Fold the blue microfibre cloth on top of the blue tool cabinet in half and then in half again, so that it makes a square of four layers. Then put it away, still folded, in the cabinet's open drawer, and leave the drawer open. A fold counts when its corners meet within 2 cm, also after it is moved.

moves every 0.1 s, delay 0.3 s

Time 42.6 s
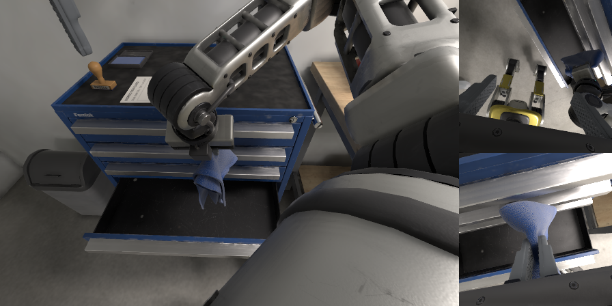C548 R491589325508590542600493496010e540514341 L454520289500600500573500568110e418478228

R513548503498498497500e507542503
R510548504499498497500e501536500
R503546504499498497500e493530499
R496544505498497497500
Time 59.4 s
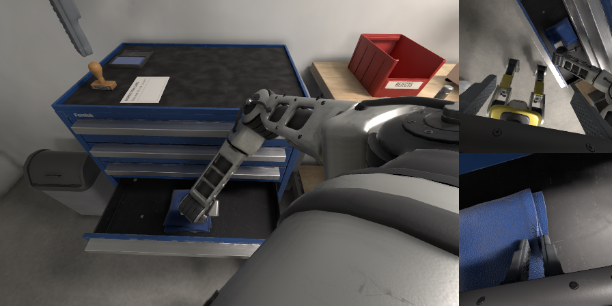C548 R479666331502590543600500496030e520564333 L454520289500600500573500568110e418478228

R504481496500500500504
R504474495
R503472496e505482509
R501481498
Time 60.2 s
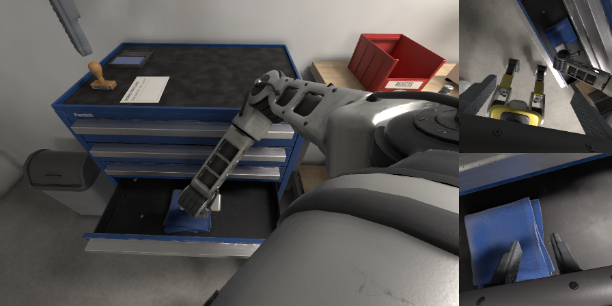C548 R481654330502590543600500496044e523556338 L454520289500600500573500568110e418478228

R492467491497500500538
R488460491497500500500
R486462490496500500509e496477505
R483464491496500500500
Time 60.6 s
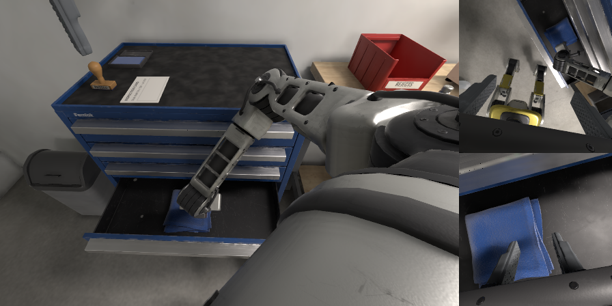C548 R480649328502591542600500496078e524552339 L454520289500600500573500568110e418478228

R480465491497500500509
R478465491497500500500
R478468492497500500500
R486481495
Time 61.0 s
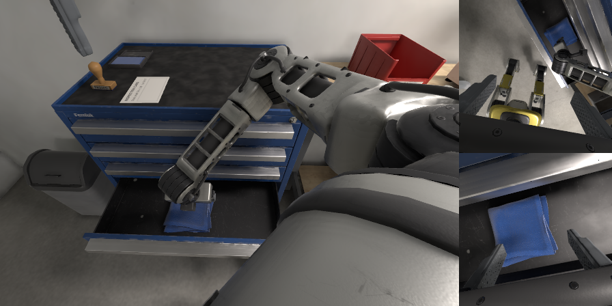C548 R473633324501593537600500496100e522544340 L454520289500600500573500568110e418478228

R495494498
hold
hold
hold
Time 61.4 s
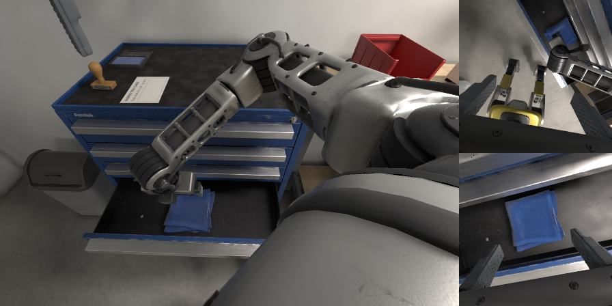C548 R466622321502594534600500496100e519540340 L454520289500600500573500568110e418478228

hold
hold
hold
hold
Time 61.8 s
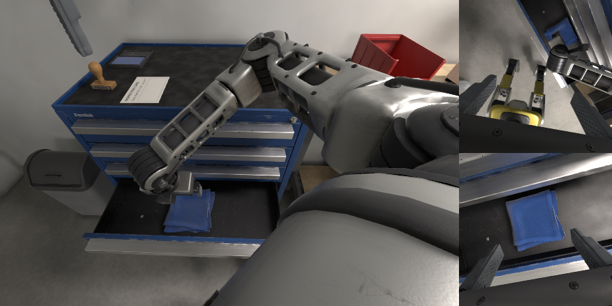C548 R466622321502594534600500496100e519540340 L454520289500600500573500568110e418478228

hold
hold
hold
hold
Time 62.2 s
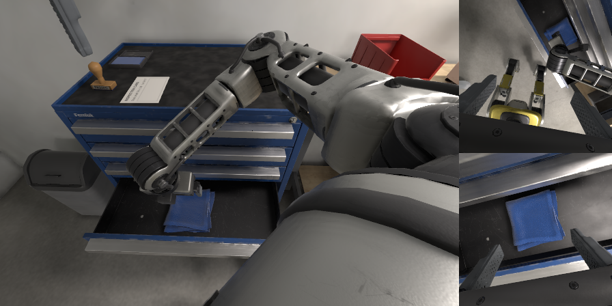C548 R466622321502594534600500496100e519540340 L454520289500600500573500568110e418478228

done
